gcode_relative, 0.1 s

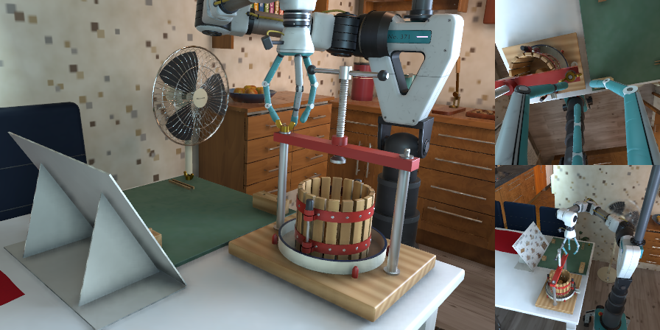R 412 -131 1057, 0 0 -100, -71 -71 0, 54, tips 0 -29 199, 30 18 200, -31 18 200. Base. Camera 1263 419 1234, -75 -60 -28, -63 78 2

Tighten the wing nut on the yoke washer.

G91 G1 X5.8 Y-6.0 Z0.2 A0.0 B0.1 C0.4 S57.3
M100 (thumb) 0.0 -1.6 0.4
M100 (base) -0.3 0.4 0.0
